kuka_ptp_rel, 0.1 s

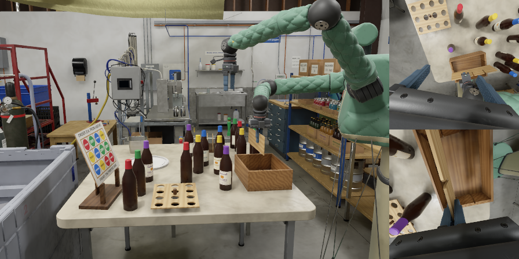R joints 86 -1 -95 97 -95 85 -19, 584 309 252, -1 2 -100, -89 -45 0, 4. L joints -29 130 31 105 122 -77 32, 726 418 546, 0 0 -100, 0 -100 0, 110. Torso joints 924. Base. Camera 281 2020 667, 36 -91 -20, -93 -37 -1

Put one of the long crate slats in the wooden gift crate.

R: PTP_REL {A1 -1.09, A2 0.29, A3 -0.48, A4 -0.16, A5 -0.81, A6 -1.27, A7 -0.24}
R: GRIP(0.2)
